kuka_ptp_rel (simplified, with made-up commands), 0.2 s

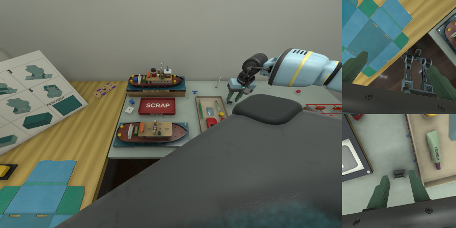R joints 124 95 -116 103 -94 74 -135, 356 -568 45, 0 1 -100, 59 81 0, 36. L joints 12 137 35 107 137 -89 37, 399 297 402, 0 0 -100, 0 -100 0, 110. Torso joints 420. Base. Head -32 54. Camera 168 -39 517, 49 -31 -81, -54 -84 0

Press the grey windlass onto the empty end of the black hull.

R: PTP_REL {A1 -0.75, A2 -0.88, A3 -0.48, A4 -0.76, A5 -0.24, A6 -0.96, A7 2.70}
